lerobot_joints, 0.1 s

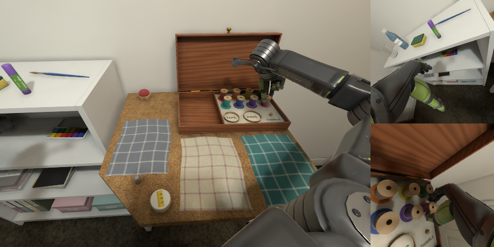R joints 95 84 -88 94 -129 102 -111, 386 -609 58, -25 -9 -96, 34 -94 0, 31, tips 15 24 124, 24 70 126, 7 70 126, -10 41 58, -22 42 51. L joints 91 53 -58 107 71 -98 46, 499 250 186, 0 0 -100, -100 0 0, 96, tips 15 12 123, 21 -106 124, 4 -106 125, -13 -107 122, -28 -104 102. Torso joints 233. Base. Head -31 43. Camera 92 -44 427, 62 -38 -68, -52 -85 0
{"right_j1.pos": 94.5, "right_j2.pos": 83.5, "right_j3.pos": -87.6, "right_j4.pos": 94.3, "right_j5.pos": -128.9, "right_j6.pos": 101.8, "right_j7.pos": -111.1, "right_grip.pos": 32, "right_thumb_x.pos": 14.9, "right_thumb_y.pos": 24.0, "right_thumb_z.pos": 124.2, "right_index_x.pos": 24.3, "right_index_y.pos": 69.6, "right_index_z.pos": 125.5, "right_middle_x.pos": 6.6, "right_middle_y.pos": 69.9, "right_middle_z.pos": 125.7, "right_ring_x.pos": -9.6, "right_ring_y.pos": 40.7, "right_ring_z.pos": 57.5, "right_little_x.pos": -22.0, "right_little_y.pos": 41.5, "right_little_z.pos": 51.4, "left_j1.pos": 91.2, "left_j2.pos": 53.4, "left_j3.pos": -57.9, "left_j4.pos": 107.0, "left_j5.pos": 71.0, "left_j6.pos": -97.7, "left_j7.pos": 46.5, "left_grip.pos": 100, "left_thumb_x.pos": 15.1, "left_thumb_y.pos": 12.0, "left_thumb_z.pos": 123.1, "left_index_x.pos": 21.1, "left_index_y.pos": -105.6, "left_index_z.pos": 124.2, "left_middle_x.pos": 4.0, "left_middle_y.pos": -106.2, "left_middle_z.pos": 125.3, "left_ring_x.pos": -12.5, "left_ring_y.pos": -106.9, "left_ring_z.pos": 121.5, "left_little_x.pos": -28.1, "left_little_y.pos": -104.4, "left_little_z.pos": 102.2, "t1.pos": 233.1, "forward.pos": 0.0, "left.pos": 0.0, "turn_left.pos": 0.0, "pan.pos": -31.4, "tilt.pos": 43.1}

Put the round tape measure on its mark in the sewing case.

{"right_j1.pos": 94.5, "right_j2.pos": 83.5, "right_j3.pos": -87.6, "right_j4.pos": 94.3, "right_j5.pos": -128.9, "right_j6.pos": 101.7, "right_j7.pos": -111.1, "right_grip.pos": 32, "right_thumb_x.pos": 14.8, "right_thumb_y.pos": 24.3, "right_thumb_z.pos": 124.2, "right_index_x.pos": 24.3, "right_index_y.pos": 69.0, "right_index_z.pos": 125.5, "right_middle_x.pos": 6.6, "right_middle_y.pos": 69.3, "right_middle_z.pos": 125.6, "right_ring_x.pos": -9.7, "right_ring_y.pos": 40.6, "right_ring_z.pos": 61.2, "right_little_x.pos": -20.9, "right_little_y.pos": 39.6, "right_little_z.pos": 55.9, "left_j1.pos": 91.2, "left_j2.pos": 53.4, "left_j3.pos": -57.9, "left_j4.pos": 107.0, "left_j5.pos": 71.0, "left_j6.pos": -97.7, "left_j7.pos": 46.5, "left_grip.pos": 100, "left_thumb_x.pos": 15.1, "left_thumb_y.pos": 12.0, "left_thumb_z.pos": 123.1, "left_index_x.pos": 21.1, "left_index_y.pos": -105.6, "left_index_z.pos": 124.2, "left_middle_x.pos": 4.0, "left_middle_y.pos": -106.2, "left_middle_z.pos": 125.3, "left_ring_x.pos": -12.5, "left_ring_y.pos": -106.9, "left_ring_z.pos": 121.5, "left_little_x.pos": -28.1, "left_little_y.pos": -104.4, "left_little_z.pos": 102.2, "t1.pos": 233.1, "forward.pos": -0.1, "left.pos": -0.2, "turn_left.pos": 0.0, "pan.pos": -31.3, "tilt.pos": 43.1}
